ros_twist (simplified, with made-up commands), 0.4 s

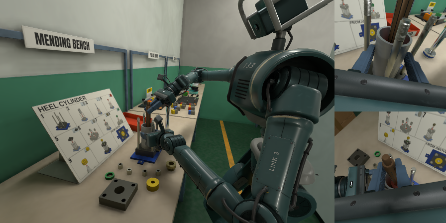R 490 29 220, 59 58 -56, 71 -71 0, 21. L 477 43 115, 68 -70 -22, -71 -70 0, 59. Base. Camera 255 674 430, 22 -93 -30, -97 -24 5

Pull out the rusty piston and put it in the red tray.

right_twist: {linear: {x: 0.001, y: 0.000, z: 0.002}, angular: {x: 0.00, y: 0.00, z: 0.00}}
right_gripper: {position: 0.000}
left_twist: {linear: {x: -0.002, y: 0.000, z: 0.000}, angular: {x: -0.01, y: 0.00, z: 0.00}}
left_gripper: {position: 0.050}
cmd_vel: {linear: {x: 0.000, y: 0.000}, angular: {z: 0.000}}
